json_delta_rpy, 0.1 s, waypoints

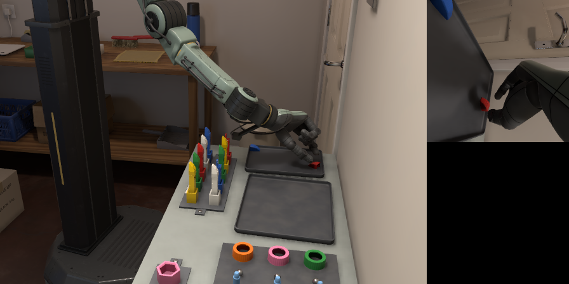R 742 -111 44, 72 -11 -69, 24 97 10, 13, tips 19 33 148, 21 79 150, 8 52 90, -14 48 79. Base. Camera 864 -1290 617, -30 85 -42, 94 34 1

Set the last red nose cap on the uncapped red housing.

{"arm": {"position": {"x": 8.4, "y": -2.0, "z": -11.9}, "thumb": {"thumb_x": -0.4, "thumb_y": 0.4, "thumb_z": -0.1}, "index": {"index_x": -0.6, "index_y": -1.0, "index_z": -0.1}, "middle": {"middle_x": 0.0, "middle_y": 0.2, "middle_z": -0.7}, "ring": {"ring_x": 0.0, "ring_y": 0.0, "ring_z": 0.1}}, "base": {"forward": -0.1, "left": 0.0, "turn_left": 0.0}}
